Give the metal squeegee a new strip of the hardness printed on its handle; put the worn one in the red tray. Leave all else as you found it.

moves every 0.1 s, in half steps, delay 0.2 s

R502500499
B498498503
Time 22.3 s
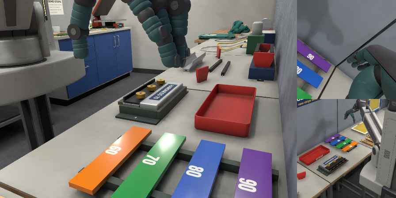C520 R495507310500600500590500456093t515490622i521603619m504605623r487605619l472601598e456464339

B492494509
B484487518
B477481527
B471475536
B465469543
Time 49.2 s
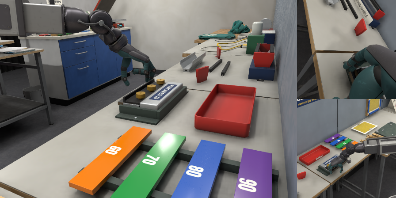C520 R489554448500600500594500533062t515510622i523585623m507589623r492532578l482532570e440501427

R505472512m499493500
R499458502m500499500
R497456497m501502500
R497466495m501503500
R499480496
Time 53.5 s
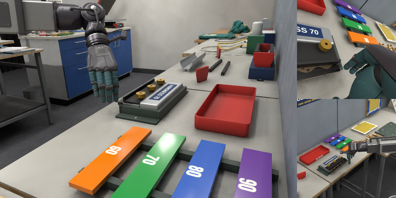C520 R473553408500600500533500405060t515510622i521585623m504585623r488586620l472586605e437500426

R507504511
R511500512
R509500513
R500500515500502500500
R489502516500504500500
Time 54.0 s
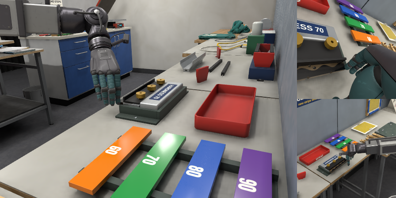C520 R474554411500600500532500405061t515510622i520587623m504585623r488586620l472586605e438501428

R482502520500506500500i502495500
R477500522502508501500i502494501
R476500524502510501500i502492501
R478502525500510500500i502491501
R479502527500510500500i502491501
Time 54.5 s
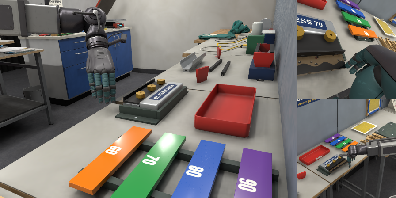C520 R469554415500600500525500403062t515510622i520589622m504585623r488586620l472586605e435501433

R481502530502510501500i502491501
R483502530502508501500i502490501
R483502530500508500500
R485504531500508500500i502489500
R486504531502508501500
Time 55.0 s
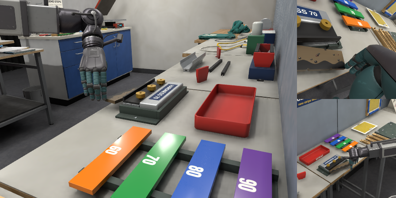C520 R462554422500600499515499401061t515510622i520587623m504585623r488586620l472586605e432502439

R488504532502508501500
R490504533502508501500i503490500
R493502529502506501500
R494502521502504501500i503490501
R489502507502502501500i503489501
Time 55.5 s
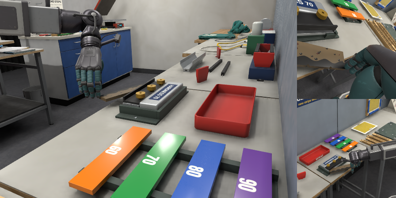C520 R458555430500600499506499400061t515510622i520586622m504585623r488586620l472586605e431502446

R483500495
R483490489
R488480490502496501500i500498500
R512474493500488500500i498506500
R540478497500476500500i498508499
